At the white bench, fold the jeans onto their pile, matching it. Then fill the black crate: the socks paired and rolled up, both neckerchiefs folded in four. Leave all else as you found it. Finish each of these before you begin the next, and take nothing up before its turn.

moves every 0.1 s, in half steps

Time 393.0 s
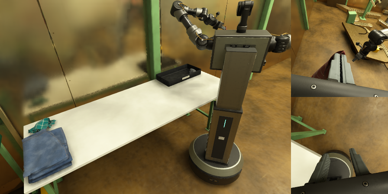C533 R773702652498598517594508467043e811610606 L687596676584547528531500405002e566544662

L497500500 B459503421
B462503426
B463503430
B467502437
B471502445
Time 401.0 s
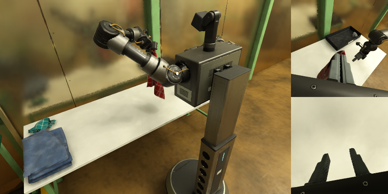C533 R578702619485598509582507557043e644610620 L509596563526547584596500471002e452544458

hold
hold
hold
hold
hold
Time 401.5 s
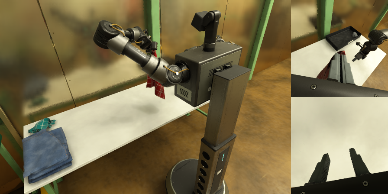C533 R578702619485598509582507557043e644610620 L509596563526547584596500471002e452544458

hold
hold
hold
hold
hold
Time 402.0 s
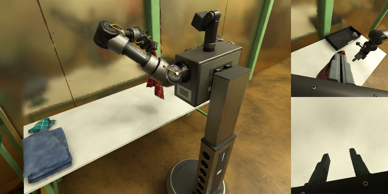C533 R578702619485598509582507557043e644610620 L509596563526547584596500471002e452544458

hold
hold
hold
hold
hold
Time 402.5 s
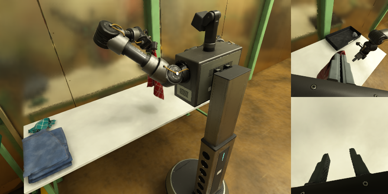C533 R578702619485598509582507557043e644610620 L509596563526547584596500471002e452544458

hold
hold
hold
hold
hold
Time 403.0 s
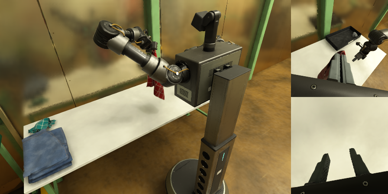C533 R578702619485598509582507557043e644610620 L509596563526547584596500471002e452544458

hold
hold
hold
hold
hold
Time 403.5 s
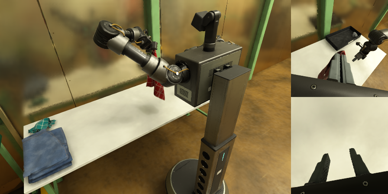C533 R578702619485598509582507557043e644610620 L509596563526547584596500471002e452544458

hold
hold
hold
hold
hold
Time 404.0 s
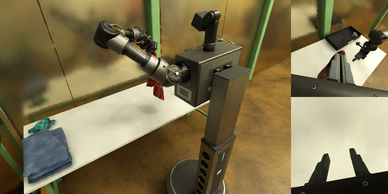C533 R578702619485598509582507557043e644610620 L509596563526547584596500471002e452544458

hold
hold
hold
hold
hold
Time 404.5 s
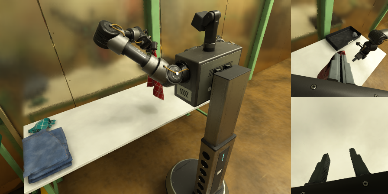C533 R578702619485598509582507557043e644610620 L509596563526547584596500471002e452544458

hold
hold
hold
hold
hold
